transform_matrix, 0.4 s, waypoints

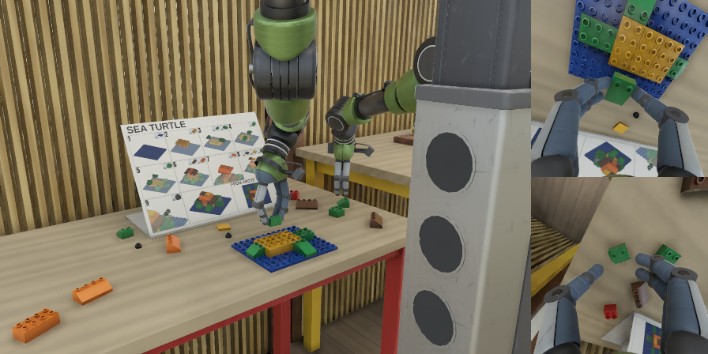R 592 -219 58, 0 0 -100, -79 61 0, 44, tips 0 -31 146, 12 30 147, -12 30 147. L 453 72 64, 0 1 -100, -46 89 1, 30, tips 0 23 146, 12 -19 148, -12 -30 147. Base. Camera -451 475 438, 88 -38 -27, -40 -92 -1
right matrix: -0.610 -0.793 -0.002 0.592 -0.793 0.610 0.000 -0.219 0.001 0.001 -1.000 0.058; gripper: 0.044; thumb: 0.000 -0.031 0.146; index: 0.012 0.030 0.147; middle: -0.012 0.030 0.147
left matrix: -0.886 -0.463 -0.003 0.453 -0.463 0.886 0.013 0.072 -0.003 0.012 -1.000 0.064; gripper: 0.030; thumb: 0.000 0.023 0.146; index: 0.012 -0.019 0.148; middle: -0.012 -0.030 0.147
base: 0.000 0.000 0.000

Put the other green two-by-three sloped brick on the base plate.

right matrix: -0.610 -0.793 -0.001 0.592 -0.793 0.610 0.001 -0.218 0.000 0.002 -1.000 0.057; thumb: 0.000 -0.031 0.145
left matrix: -0.886 -0.464 -0.002 0.458 -0.464 0.886 0.005 0.062 -0.001 0.006 -1.000 0.054; gripper: 0.015; thumb: 0.000 0.012 0.142; index: 0.012 -0.002 0.141; middle: -0.012 -0.029 0.147
